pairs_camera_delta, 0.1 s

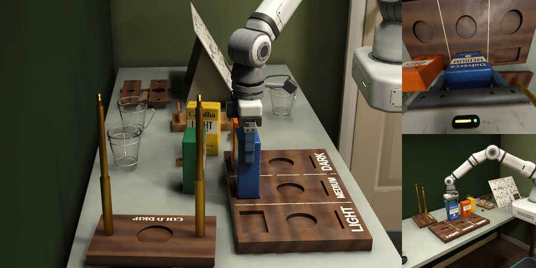R 99 31 1341, 1 92 39, 3 39 -92, 84. Base. Camera 685, -1 -92 -39

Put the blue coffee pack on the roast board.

position x=+0 y=+5 z=+2 grip=-8
